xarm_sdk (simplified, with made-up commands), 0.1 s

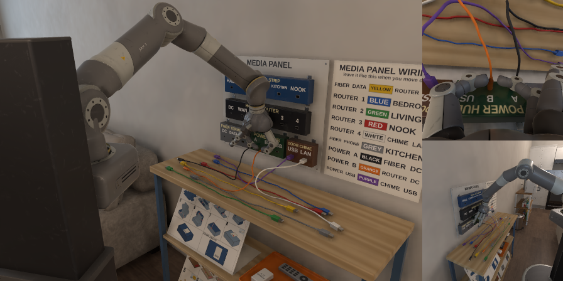R 671 -357 114, 20 -6 -98, 50 86 5, 16, tips 0 -20 158, 30 120 161, 0 19 159, -30 125 156. Base. Camera -561 -465 582, 92 23 -33, 23 -97 -3
arm.set_servo_cartesian([670.7, -356.9, 113.6, 177.0, 11.9, 149.3])
arm.set_gripper_position(90)
arm.move_thumb(0.0, -20.3, 157.7)
arm.move_index(30.3, 120.0, 161.1)
arm.move_middle(0.0, 19.0, 159.2)
arm.move_ring(-30.3, 125.3, 156.5)
base.move(0.0, 0.0, 0.0)

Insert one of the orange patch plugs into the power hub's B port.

arm.set_servo_cartesian([670.4, -356.5, 113.3, 177.0, 11.7, 149.7])
arm.set_gripper_position(123)
arm.move_thumb(0.0, -23.3, 157.7)
arm.move_index(30.3, 123.0, 158.1)
arm.move_middle(0.0, 21.7, 160.3)
arm.move_ring(-30.3, 125.0, 156.7)
base.move(-0.3, 0.0, 0.0)
